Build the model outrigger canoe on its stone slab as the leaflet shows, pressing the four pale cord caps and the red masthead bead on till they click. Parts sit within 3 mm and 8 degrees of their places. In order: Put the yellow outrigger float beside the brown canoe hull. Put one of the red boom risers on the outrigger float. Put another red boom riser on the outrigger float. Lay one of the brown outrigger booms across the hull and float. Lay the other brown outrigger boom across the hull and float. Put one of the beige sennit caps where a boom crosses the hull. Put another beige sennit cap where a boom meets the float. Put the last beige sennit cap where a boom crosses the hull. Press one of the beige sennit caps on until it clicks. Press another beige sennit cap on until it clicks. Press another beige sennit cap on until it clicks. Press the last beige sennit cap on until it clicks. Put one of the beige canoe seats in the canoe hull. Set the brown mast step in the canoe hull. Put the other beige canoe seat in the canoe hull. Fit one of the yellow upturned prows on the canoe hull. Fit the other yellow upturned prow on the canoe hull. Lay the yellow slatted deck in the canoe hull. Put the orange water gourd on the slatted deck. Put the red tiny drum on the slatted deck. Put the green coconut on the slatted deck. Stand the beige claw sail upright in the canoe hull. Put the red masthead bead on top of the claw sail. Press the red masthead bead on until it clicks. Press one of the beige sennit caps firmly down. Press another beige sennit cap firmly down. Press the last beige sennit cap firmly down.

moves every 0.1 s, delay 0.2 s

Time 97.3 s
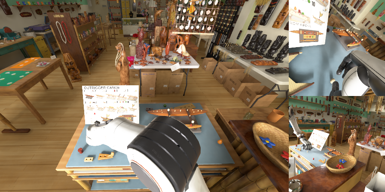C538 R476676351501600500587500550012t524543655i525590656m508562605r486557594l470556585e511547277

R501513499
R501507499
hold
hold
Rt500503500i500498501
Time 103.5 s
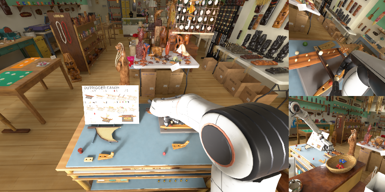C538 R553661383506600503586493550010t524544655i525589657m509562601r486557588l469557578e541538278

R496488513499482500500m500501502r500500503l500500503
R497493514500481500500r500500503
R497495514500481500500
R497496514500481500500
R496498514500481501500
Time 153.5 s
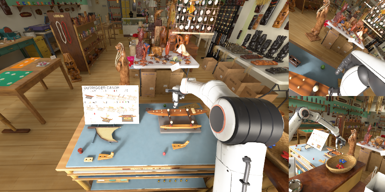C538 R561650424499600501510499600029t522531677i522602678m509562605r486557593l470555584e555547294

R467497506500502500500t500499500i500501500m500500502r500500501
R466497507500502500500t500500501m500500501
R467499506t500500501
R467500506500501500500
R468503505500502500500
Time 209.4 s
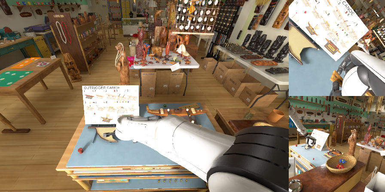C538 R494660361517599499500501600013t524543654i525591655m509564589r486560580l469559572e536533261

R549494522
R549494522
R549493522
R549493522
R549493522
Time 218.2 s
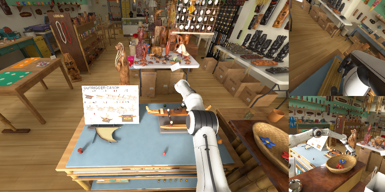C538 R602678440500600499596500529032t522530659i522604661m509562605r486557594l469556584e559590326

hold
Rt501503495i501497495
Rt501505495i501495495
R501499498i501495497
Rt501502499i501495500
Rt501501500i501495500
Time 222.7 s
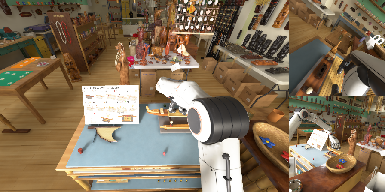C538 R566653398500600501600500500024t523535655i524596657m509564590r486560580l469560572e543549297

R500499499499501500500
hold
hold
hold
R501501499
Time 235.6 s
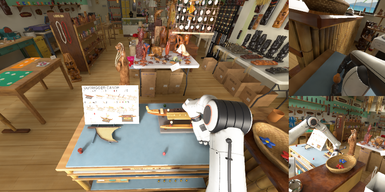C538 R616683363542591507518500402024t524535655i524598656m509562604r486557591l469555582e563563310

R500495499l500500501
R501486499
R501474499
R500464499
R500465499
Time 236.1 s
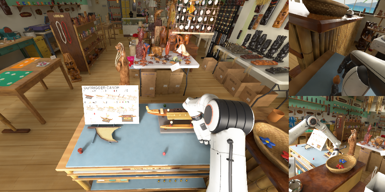C538 R616679363541591507518500402024t524535655i524598656m509562605r486557594l470555585e562562309

R500474499
R501486499
R501494499
hold
hold
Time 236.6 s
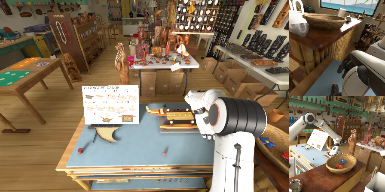C538 R616666363541591508518500402024t524535655i524598656m509562605r486557594l470555585e561555303

hold
Rt500500502i500502503m500500501
Rt500492511i500512513m499501516
Rt500476521i501531521m498513545
Rt501463519i507541516m498552565
Rt498461507i508529506m501582550
Ri507515498m502569522
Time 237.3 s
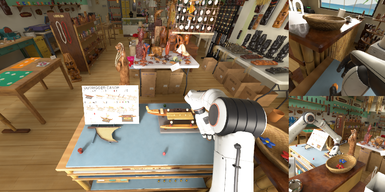C538 R616666363541591507518500402034t524529663i523607667m508561617r486557594l470555585e561555303

Rt498488498i504506498m502532501
Rm501510499
hold
hold
hold
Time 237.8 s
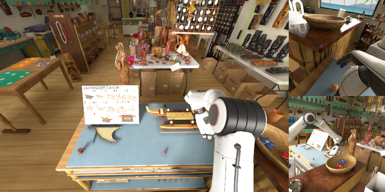C538 R616666363541591507518500402137t522484675i533648677m509646677r486557594l470555585e561555303

R500499499t500508501i500492501m500495500
R500498499t500514501i500486501m500489500
R500496499t500515501i500486501m500487500
R500494499t499512500i500488500m500487500
R500494499500500501500t499512500i500488500m500488500
R501495499499499503500t500513500i500489500m500488500
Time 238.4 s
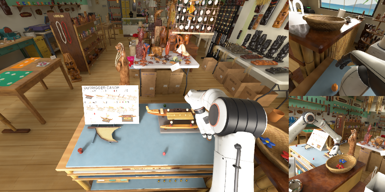C538 R616665363542591507518500402117t522498677i533634678m509638678r486557594l470555585e561555303

R501496499499499504500t500512500i500488500m500488500
R501496499499499504500t500511500i500488500m500488500
R501497499499498504500t500509500i500488500m500488500
R501498499499498504500t500509500i500488500m500488500
R501498499499498505500t500509500i500488500m500488500
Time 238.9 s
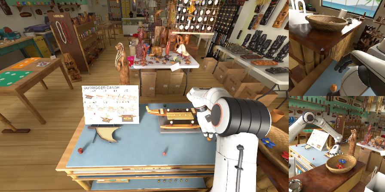C538 R616663363536593507520499402075t521519677i533613678m509616678r486557594l470555585e562554302

R501498499499498505500t500509500i500488500m500488500
R501499499499498505500t500509500i500495500m500489500
R501499499498498505500t500509500i500496500m500495500
R501499499498498505500t500503500m500497500
R501500499499498505500t500504500
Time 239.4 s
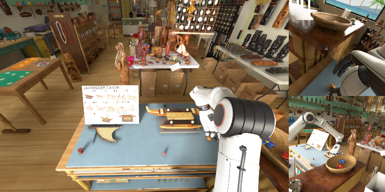C538 R616662363528596506523500403045t521531677i533597678m509598678r486557594l470555585e563554301

R500500499499498505500t500503499i500498499m500497499r500500499l500500499
R500500500499498505500t500502500i501500500m500499500r500499500l500501500
R501500500499498504500i500501500r500500501
R502500499498498505500r500500501l501500500
R501501499498498505500
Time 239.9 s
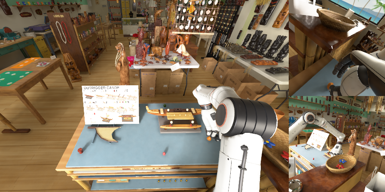C538 R616663363517598504527499404036t521538676i534594678m509594677r486557594l469556585e565555302

R501501499499498505500
R500501499499498504500
R500501499499498504500
R501501500499498504500
R501501499500499504500
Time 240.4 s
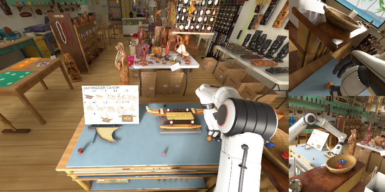C538 R615664363508600502531499405037t521538677i533595678m509595678r486557594l470555585e567556302

R501502499500499503500
R501503499499499503500
R500503499499499502500
R500503499500499502500
R500502499
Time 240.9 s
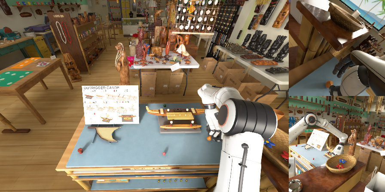C538 R616665363502600500533500406037t521538677i533595678m509595678r486557594l470555585e569557303

R500502499500499501500
R500502499
R500501499500500500500
hold
hold
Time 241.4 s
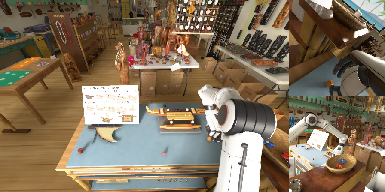C538 R615667363500600500535500406037t521538677i533595678m509595678r486557594l470555585e569558304

R500505499
R500512499
R500520499
R500522499
R500518499
R500511499
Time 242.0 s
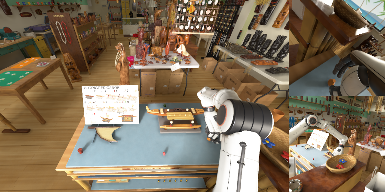C538 R615672363500600500534500406037t521538677i533595678m509595678r486557594l470555585e570560306

R500504499
hold
hold
Rt500506500i500495500m500495500
hold
Rt500506500i500495500m500495500
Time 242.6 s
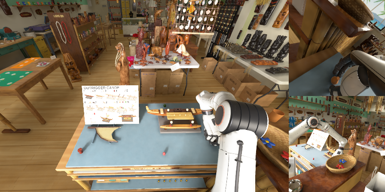C538 R615678363500600500534500406036t521538677i533595678m509595678r486557594l470555585e570562307

Rt500506499i500495500m500495500
Rt500506499i500495500m500495500
Rt500506500i500495500m500495500
Rt500499500i500499500m500499500
Rt500503499i500499499m500499499r500500499
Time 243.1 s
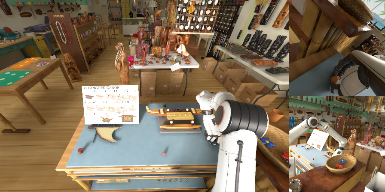C538 R615678363500600500534500406022t521544677i533588678m509587678r486557594l470555585e570562307

Rt501507497i499497498m500498498r500500496l500501497
R500500499t501509498m500497499l501500496
R500495499i499496499m500497499r500500496l501501496
R500487499r500500496l501501496
R498476500500497500500r500500496
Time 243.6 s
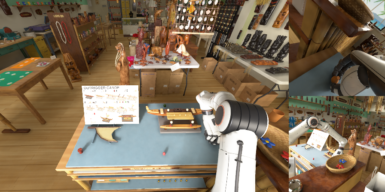C538 R615678363500600500534500406019t521546676i533586677m509585677r486557591l470556582e570562307

R494467502500493500500r500501496l500501497
R490464505500488500500r500501496l500501497
R487468507499484500500
R486475507499482500500r499501496l500501497
R485480508500481500500
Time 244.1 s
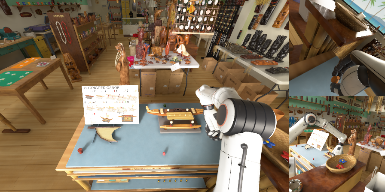C538 R613665365500600501544501410019t521546676i533587678m509585678r486557585l470558576e567556302

R485484508500482500500
R486486508500482499500r500502498l500501498
R486489508500482499500
R485490508500481500500
R485491507500481500500i500496499r499502499
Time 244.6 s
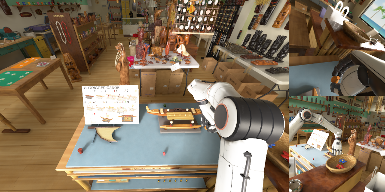C538 R605654370500600499572500431019t521546676i533587678m509585678r486558581l469559573e559549296

R485492507501481500500
R486493508501482500500
R486493508501482500500
R486494507500482500500
R485494507500481501500
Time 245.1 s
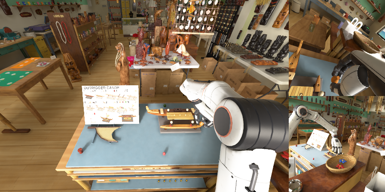C538 R597650375500600499592500461019t521546676i534586678m509585678r485561579l469560572e554544289

R485494508501481501500
R486495507501482500500
R486496507501482500500
R486497507501481500500
R486496507501481500500
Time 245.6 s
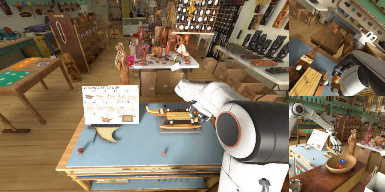C538 R590648379500600499600500493019t521546676i534586678m509585678r485561579l469560572e551540282

R485496507501482501500
R486496507501482501500
R486496508501481500500
R486496508501482500500
R486497507500482501500
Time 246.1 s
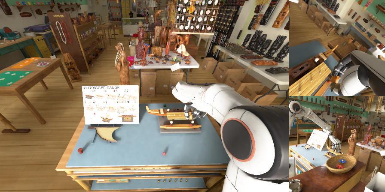C538 R581646385500600499595500532019t521546676i534586678m509585678r485561579l469560572e550537276

R486497507500481501500
R486496507501481501500
R486496507501482501500
R487496507501482501500
R487497508501481501500
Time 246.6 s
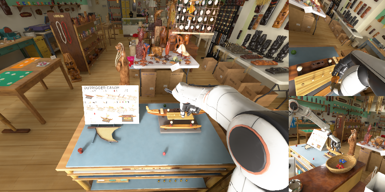C538 R573645390500600499578500563019t521546676i534586678m509585678r485561579l469560572e550536272

R487498508501482501500
R486500508501482501500
R486501507501482501500
R488504507501482501500
R489507506501484501500
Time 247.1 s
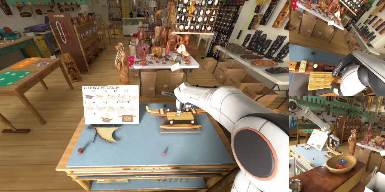C538 R565645395501600499551500586019t521546676i534586678m509585678r485561579l469560572e550535271

R492509505501488501500
R495511503500493501500
R499509500500497501500
R500504499
hold
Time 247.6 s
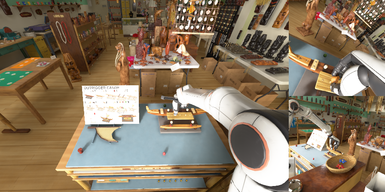C538 R560648398501600499528500596019t521546676i534586678m509585678r485561579l469560572e551536274

hold
hold
R501502499
R501505499
R501508499
R501508499
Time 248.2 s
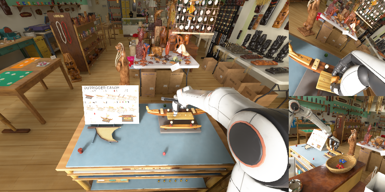C538 R559651398500600499526500596019t521546676i534586678m509585678r485561579l469560572e551536274

R500507498
R500505498
hold
hold
R501500499
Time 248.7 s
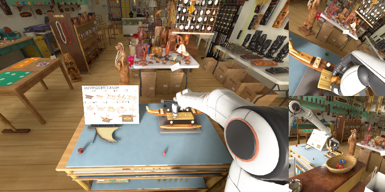C538 R560655398500600499526501596018t521546676i534587678m509585678r485561579l469560572e551537276

hold
Rt501505498i499497499
R500499499t500502500i500499500m500499500
R500498499t500499500i500501500m500501500
Rt500499500i500502500m500502500
Rt500498500i500502500m500502500
Rt500498500i500502500m500503500
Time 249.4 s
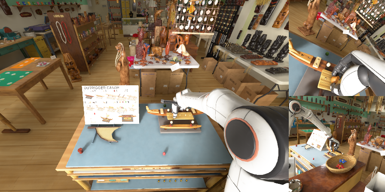C538 R559655398500600499526501596020t521545677i534587678m509586678r485561579l469560572e551537276

Rt500495500i500505500m500506500r500499502l500499502
Rt500495500m500506500
Rr500497508l501497507
R501498498r500498506l502496506
Rl501498507
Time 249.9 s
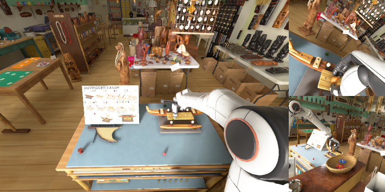C538 R559655398500600499526501596031t521540677i534593678m509593678r485560581l468559573e551537276

Rr500500503l500501504
R501499499r500500503l500501504
Rr500500503
Rr500500503
R501497499r500500503l501499501
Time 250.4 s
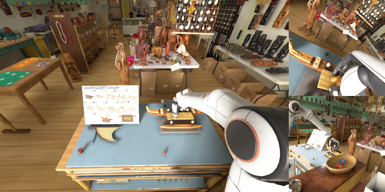C538 R560654398500600499526500596034t521539676i534594678m509594678r486558589l469557582e551537276

R500492499
R500484498r500499502
R500478498
R501479499
R501484499
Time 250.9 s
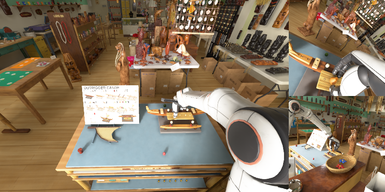C538 R560651398500600500526500596034t521539676i534594678m509594678r486557593l469555585e551536274

R501491499
hold
hold
hold
R500496499
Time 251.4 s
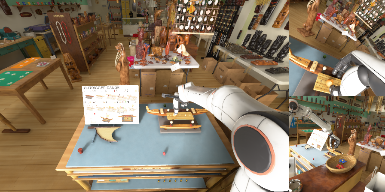C538 R560644398500600500526500596034t521539676i534594678m509594678r486557594l470555584e551535272

R500490499e500491499
R500482498e500482500
R501477498e500477500
R501478499e500479500
R500481499e500481501
R500489499e500488501
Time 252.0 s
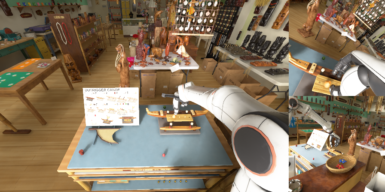C538 R560644398500600500526500596034t521539676i534594678m509594678r486557594l470555584e551534271

hold
hold
hold
hold
hold
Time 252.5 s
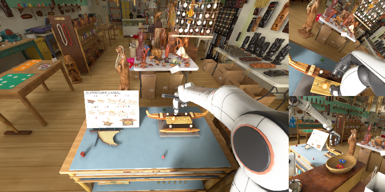C538 R560645398500600499526501596034t521539676i534594678m509594678r486557594l470555584e551535272

B498504500
B494514500
B488527501
B483539501
B479547501
B476552501
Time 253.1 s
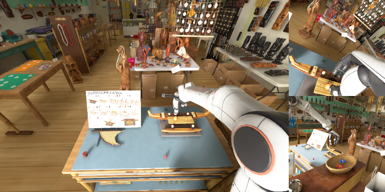C538 R559645398500600499526501596034t521539676i534594678m509594678r486557594l470555584e547535272

B475555501
B476552501
B479546501
B484536501
B489525501
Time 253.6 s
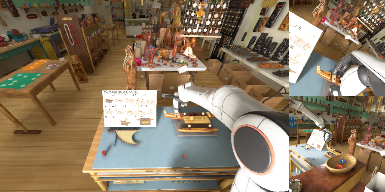C538 R560644398500600499526500596034t521539676i534594678m509594678r486557594l470555584e551535272

B495512501
hold
hold
hold
hold
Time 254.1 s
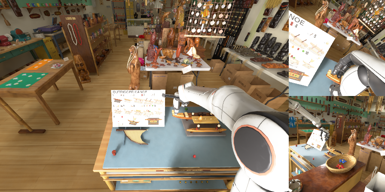C538 R560644398501600500526500596034t521539676i534594678m509594678r486557594l470555584e552535272

hold
hold
R493501495t500499500i500501500m500501500
R484504490
R471508484500499500500
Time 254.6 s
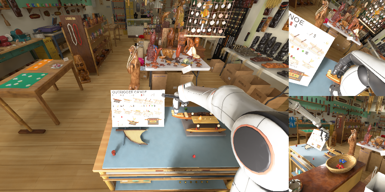C538 R560644398500600499526501596034t521539676i534594678m509594678r486557594l470555584e551535272

R460511479
R454513475500499500500
R452514474500498500500
R453514475
R453514475
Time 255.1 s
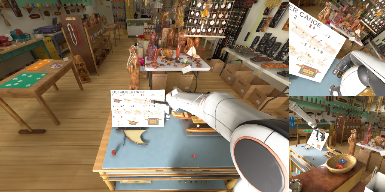C538 R542649390501600500525500597036t521538676i534594678m509595678r486557594l470555584e547534267

R454514475499499501500
R454515475
R453515475499498501500
R453515475
R454514475
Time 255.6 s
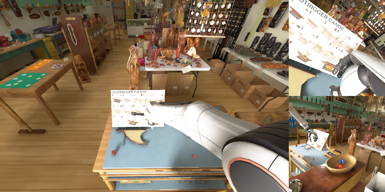C538 R517657377501600500524500597036t521538676i534595678m509595678r486557594l470555584e542533264

R453514474500499501500
R452515475500498501500
R454515476499498501500
R453514475
R454513475499499501500
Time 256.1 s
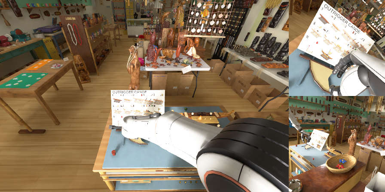C538 R490665364501600501521499598036t521538677i534595678m509595678r486557594l470555584e534535266

R454514475499498501500
R454514477
R458515478
R465516481499498501500
R479514488
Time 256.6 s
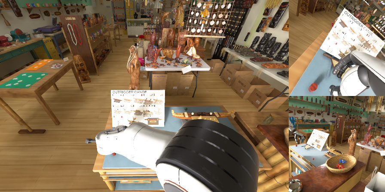C538 R467673353501600500519499598036t521538677i534594678m509595678r486557594l470555584e520539268

R490511495
R497506498
R500502499500500501500
hold
hold
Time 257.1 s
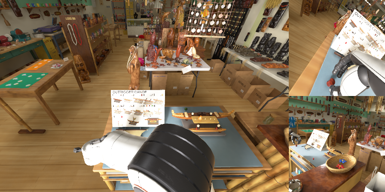C538 R453680346501600500518500598036t521538677i534595678m509595678r486557594l470555584e512543270

hold
hold
R502499501
hold
hold
hold
